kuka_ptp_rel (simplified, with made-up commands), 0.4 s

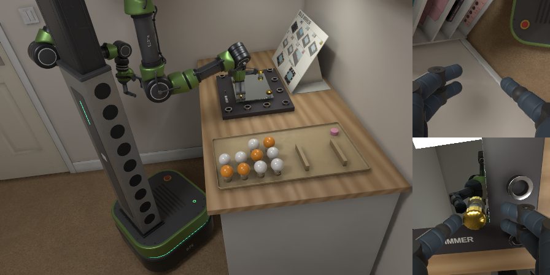R joints 21 -10 112 38 -87 112, 420 -275 870, 0 1 -100, -64 -77 -1, 46, tips 0 -32 146, 12 31 147, -12 31 147. L joints -1 -51 132 0 -97 1, 163 220 842, 39 0 -92, -92 0 -39, 46, tips 0 32 145, 12 -31 147, -12 -30 147. Torso joints 692. Base. Camera -439 -1171 1594, 46 65 -61, 75 -65 -12

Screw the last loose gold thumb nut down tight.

R: PTP_REL {A1 -1.46, A2 5.81, A3 -6.14, A4 2.06, A5 -17.62, A6 -21.65}
R: GRIP(31.7)
R: SET_thumb({thumb_x 0.0, thumb_y 2.4, thumb_z -0.1})
R: SET_index({index_x 0.0, index_y -2.6, index_z 0.1})
R: SET_middle({middle_x 0.0, middle_y -3.1, middle_z 0.0})
L: PTP_REL {A1 0.09, A2 -0.01, A3 0.00, A4 -0.02, A5 0.02, A6 -0.09}
L: GRIP(45.7)
